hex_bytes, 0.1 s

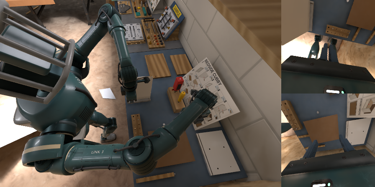R 240 618 227, 0 100 -4, 98 1 20, 70. L -44 615 347, 1 100 -1, 15 -1 -99, 6. Base. Camera 1712, 1 85 53, 100 -1 0

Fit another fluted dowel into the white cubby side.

8008008008008008005D882E79D740800800800FFF800800800
